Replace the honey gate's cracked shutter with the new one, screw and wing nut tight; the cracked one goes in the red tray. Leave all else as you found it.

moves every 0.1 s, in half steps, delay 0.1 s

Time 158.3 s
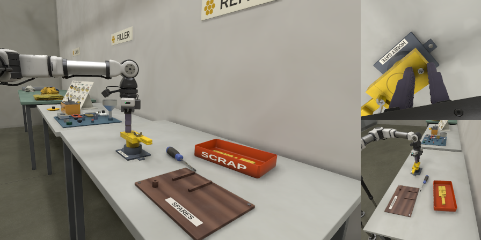C511 R455549449500600500480500598020e376492405

hold
hold
R500500500500508500500
R500500500500546500500
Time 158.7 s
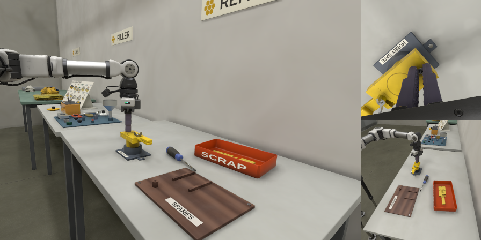C511 R455549449500600500481500598008e376492405

R500500500499588501500
R500500500497606500500e500510500
R500500500497610500500
R500500500499610499500
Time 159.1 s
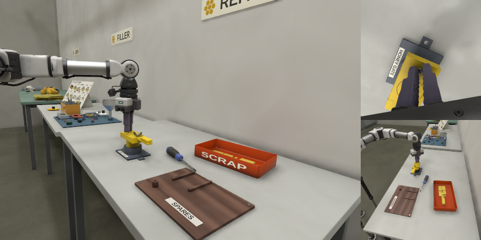C511 R455549449499600500535500594008e376493405

R500500500499610499500
R500500500497610500500
R500500500497610500500
R500500500499612499500
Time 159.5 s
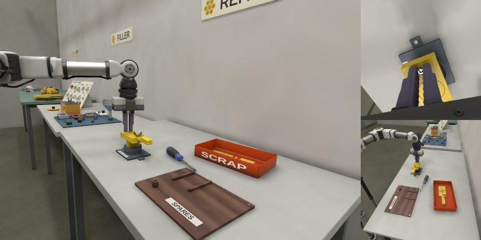C511 R455549449500600500593500538008e376493405

R500500500499612499500
R500500500499610499500e501512501
R500500500499610499500
R500500500497610500500
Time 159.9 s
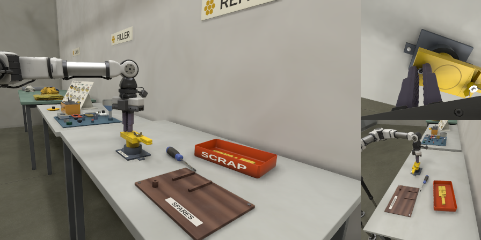C511 R455549449500600499594500466008e376495405

R500500500497610500500
R500500500499610499500
R500500500499610499500
R501500499497612500500
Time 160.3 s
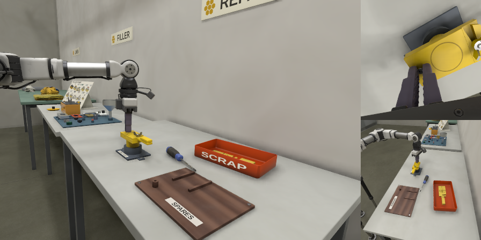C511 R455549449499600499528500404008e376495405

R501500499497612500500
R501500499497612500500e500506500
R500500500497612500500
R501502499497612500500
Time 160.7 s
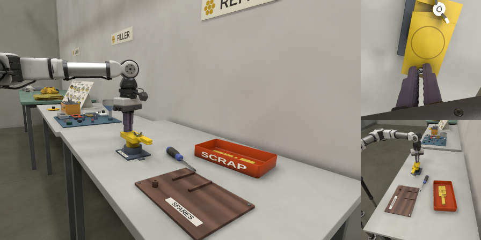C511 R455549449499600499448499414008e376495405

R500502500497612500500
R500502500497612500500
R500502500497612500500
R500502500499612499500
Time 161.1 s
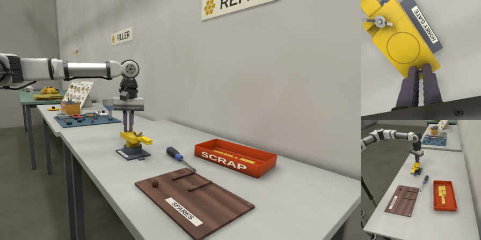C511 R455549449499600499402499481008e377495406

R500502500499612499500e501512501
R500502500497612500500
R500502500497604500512
R500502500500566500500
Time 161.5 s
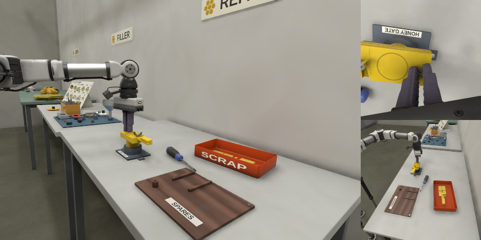C511 R455549449499600499420500560008e377496406

R500502500500526500500
hold
hold
hold
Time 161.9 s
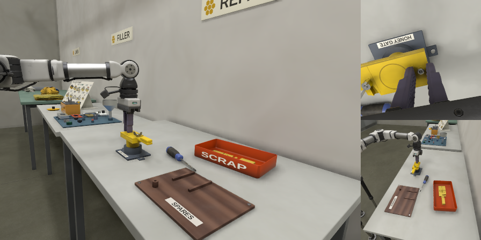C511 R455549449499600499441500581017e376496405

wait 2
R501488499500494500500
R501476499500482500530
R503476497501454501500
R503484497501424501500
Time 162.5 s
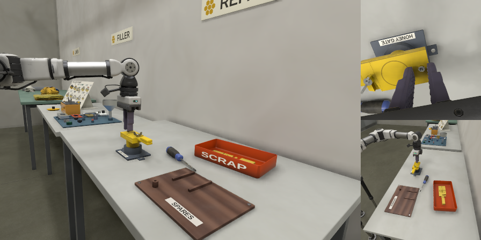C511 R455547448499600499438500578020e377495406

R504488496503406500500
R504488496501400499500
R504488493500398500500
R504488493501398501500
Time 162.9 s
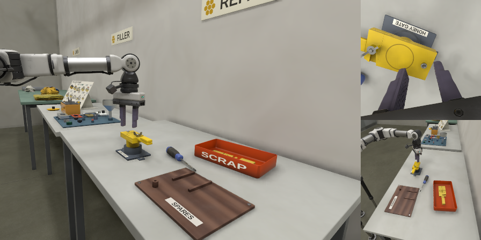C511 R456544447499600499403499522046e377492406

R507492493501398501500e500498500
R508494491501398499500e500500500
R508494491501398499500
R508494491501398501500
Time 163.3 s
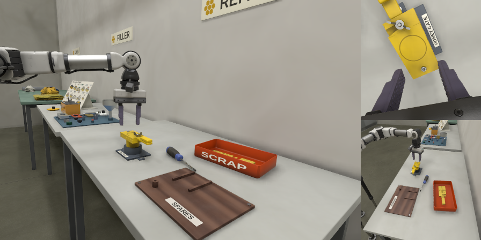C511 R457542446499600499410498456050e377491406

R508496488501398501500
R508498488501396501500
R508498488500396500500
R509500490501398499500
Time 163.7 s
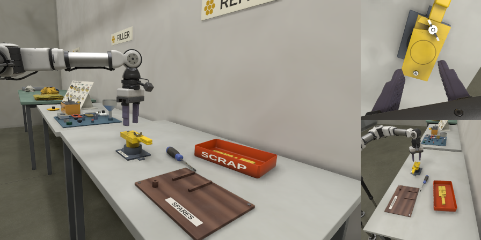C511 R459541443499600499476499403050e378488406

R509500490503398500500
R509500490501398501500
R511500488500398500500e504494501
R511500488501398499500e504494501
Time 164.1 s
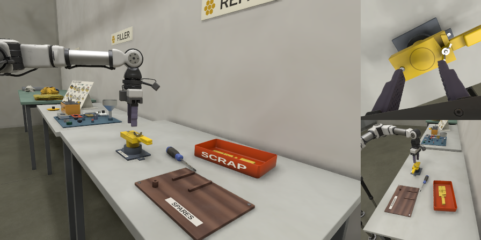C511 R461540441499600499550499414050e378485406

R509500487503398500500e503490500
R508500488501398501500e501486499
R509500490500396500500
R511500488500396500500
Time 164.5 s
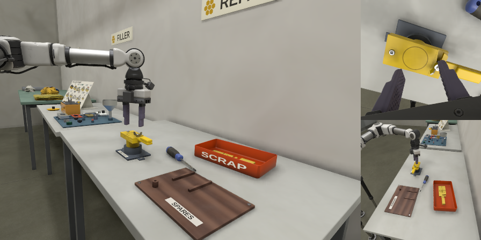C511 R463541438500600499596500473050e379483405

R509500487501398501500
R508500488501398501500
R509500490503398500500
R509498490503398500500
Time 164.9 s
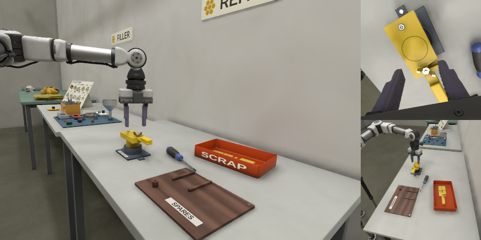C511 R465541436500600499592501540050e380479405

R511498488500402500500
R508500488500408500500
R507500493500428500500e506490500
R504500496500452500500e503496500
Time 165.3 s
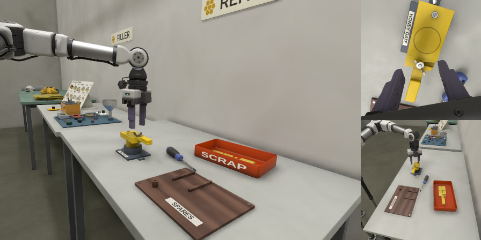C511 R467541433499600500532501595050e382474405

R501500499500474500500
hold
hold
hold
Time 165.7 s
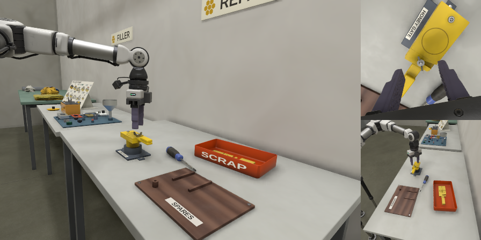C511 R468540433499600499509501600050e382473405

hold
R501516499500500500480
R501530499
R500536500
R500532500500502500500
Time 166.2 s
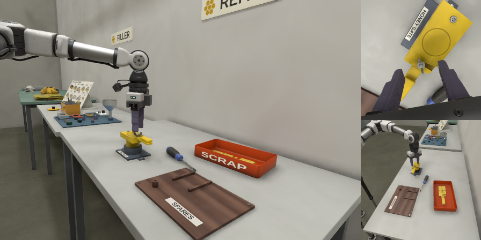C511 R468543432499600499509501600050e382474405

R499518499
R500506500
R500500500
R500500500500500500470
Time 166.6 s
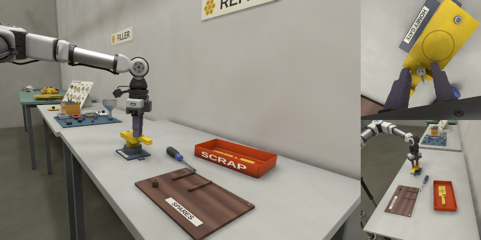C511 R468548432499600499510501599030e382476406

hold
hold
hold
hold
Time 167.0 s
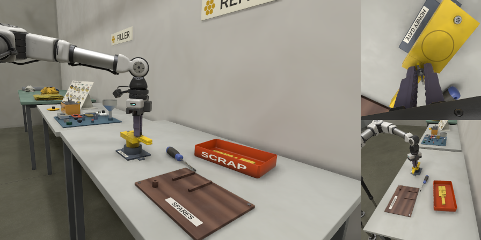C511 R468548432499600499510501599011e382476406

hold
R500500500500544500500
R500500500500588500500
R500500500500604500500
R500500500497606500500e495524503
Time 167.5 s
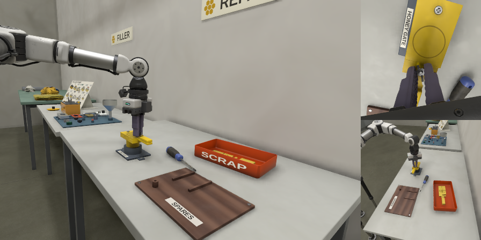C511 R468548432499600500550500587011e382477406

R500500500497606500500
R500500500497606500500
R500500500497606500500
R501500499497606500500
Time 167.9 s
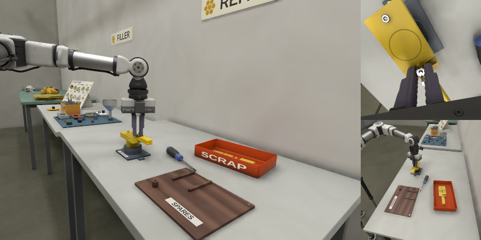C511 R468548432500600500597500524011e381482406

R501500499499606499500
R501500499499608499500
R500500500497608500500
R499500499497606500500
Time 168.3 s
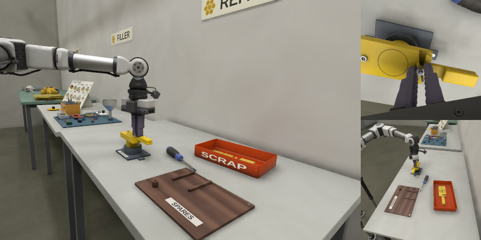C511 R468548432500600499585500447011e381484407

R500500497499606499500
R500500497499606499500e499518501
R500500497497606500500
R500500497497606500500
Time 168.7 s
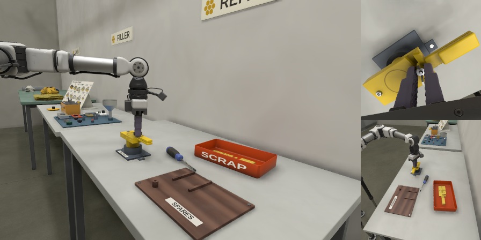C511 R468548432500600500521500402011e381487407

R500500497496606499500
R500500497494606500500
R500500497496606502500
R500500497497604500500
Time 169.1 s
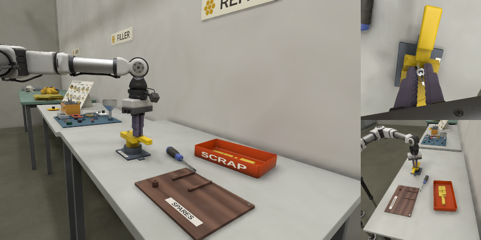C511 R468548432500600500453499412011e381489407

R500500497497590500500
R500500497497576500500
R499500499499568501500
R499500499499566501500
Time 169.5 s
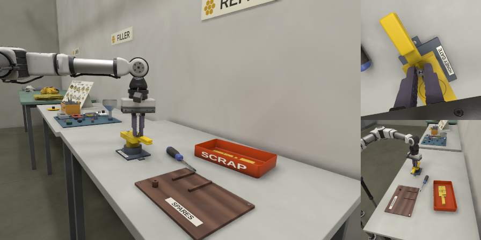C511 R468548432500600499406499467011e381490407

R500500500499566501500e503512503
R500500500497568500500
R500500500497568500500
R500500500500564500500
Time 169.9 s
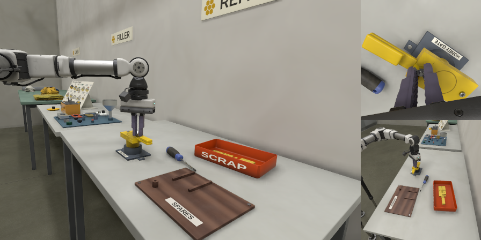C511 R468548432499600499401499515011e381492408

R500500500500542500500
hold
hold
hold
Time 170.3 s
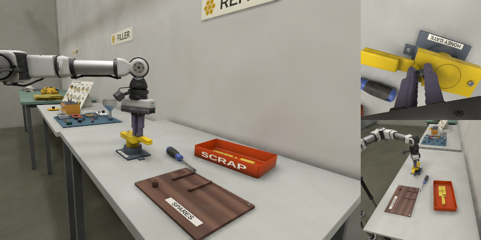C511 R468548432499600499407499537011e381492408

R500500500500504500539
hold
hold
hold
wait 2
